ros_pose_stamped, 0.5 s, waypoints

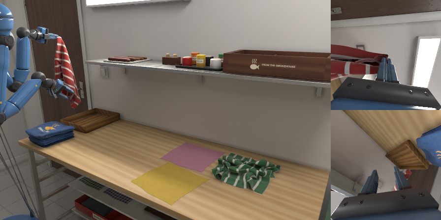R 435 -184 327, 81 0 -58, -47 61 -64, 45. L 586 76 664, 99 1 -13, 12 -23 97, 3. Base. Camera -595 -1553 724, 80 52 -30, 54 -84 -2
right_pose: {position: {x: 0.4347, y: -0.1843, z: 0.3272}, orientation: {x: -0.394, y: 0.798, z: -0.200, w: 0.410}}
right_gripper: {position: 0.0453}
left_pose: {position: {x: 0.5863, y: 0.0761, z: 0.6638}, orientation: {x: 0.587, y: 0.467, z: 0.520, w: 0.408}}
left_gripper: {position: 0.0026}
base: {forward: 0.0000, left: 0.0000, turn_left: 0.000}

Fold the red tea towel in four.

right_pose: {position: {x: 0.4346, y: -0.1843, z: 0.3338}, orientation: {x: -0.394, y: 0.798, z: -0.200, w: 0.410}}
left_pose: {position: {x: 0.5856, y: 0.0759, z: 0.6704}, orientation: {x: 0.586, y: 0.466, z: 0.521, w: 0.409}}
left_gripper: {position: 0.0000}
base: {forward: 0.0000, left: -0.0001, turn_left: 0.000}
